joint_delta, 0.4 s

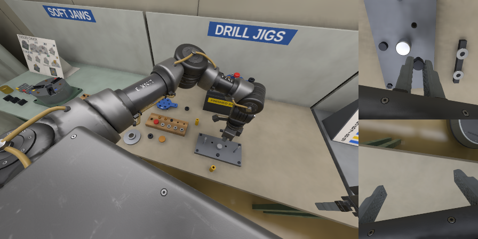R joints 112 72 -120 130 -79 -1 115, 361 -441 170, 0 0 -100, -51 86 0, 110. L joints 91 -9 -110 78 -71 5 83, 487 -50 98, -1 0 -100, 99 -10 -1, 17. Torso joints 777. Base. Head 27 54. Camera 115 32 663, 52 27 -81, 45 -89 0

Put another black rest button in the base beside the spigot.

R500501500500500500499500 L448444475405518483504484 B500500500
